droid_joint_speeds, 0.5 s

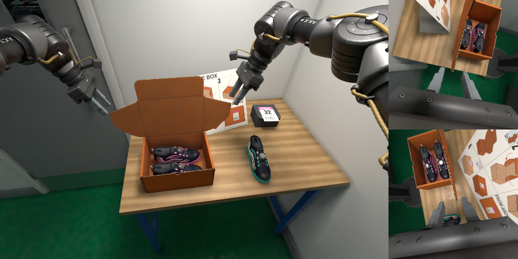R joints 107 22 -122 50 -65 49 -143, 684 -263 293, 1 40 -92, 100 -4 -1, 40. L joints 107 13 -135 44 -51 59 -133, 708 210 291, -1 -39 -92, -100 3 0, 40. Torso joints 795. Base. Camera 133 -14 695, 71 -12 -70, -17 -99 0

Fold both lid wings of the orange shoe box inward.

[-0.02, -0.06, -0.07, -0.10, 0.02, 0.08, -0.02, 0.64, -0.02, -0.03, -0.04, -0.06, 0.03, 0.05, 0.00, 0.63, 0.000, 0.000, 0.000, 0.000]
